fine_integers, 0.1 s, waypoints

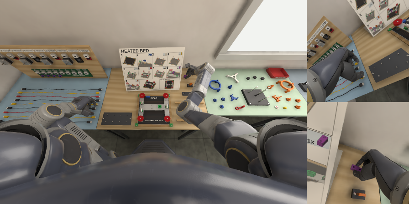R 663 -271 39, 6 24 -97, 98 -20 1, 4, tips 15 32 125, 16 60 126, 7 44 68, -10 41 60, -21 40 54. L 325 340 151, 0 0 -100, -100 1 0, 21, tips 15 -22 124, 16 -72 126, 6 -43 74, -10 -40 66, -21 -39 59. Base. Head 0 63. Camera 97 0 685, 45 0 -89, 0 -100 0
66270,-27085,3949,-23039,-18851,-2948,427,1506,3241,12458,1556,5958,12560,663,4379,6828,-1031,4129,6010,-2139,4003,5433,32450,34013,15075,-22140,22275,-49,2105,1513,-2171,12421,1551,-7213,12579,592,-4339,7368,-1032,-4000,6616,-2136,-3917,5941,0,0,0,-9,10980

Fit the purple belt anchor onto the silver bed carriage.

63183,-26335,6768,-20715,-21109,-2587,0,1535,3788,12330,1647,5370,12371,654,4365,6846,-1053,4154,5979,-2096,3999,5434,32456,34031,15063,-22112,22283,-6,2091,1508,-2109,12464,1543,-7183,12528,583,-4355,7340,-1044,-4011,6636,-2107,-3953,5811,96,5,1,0,10965
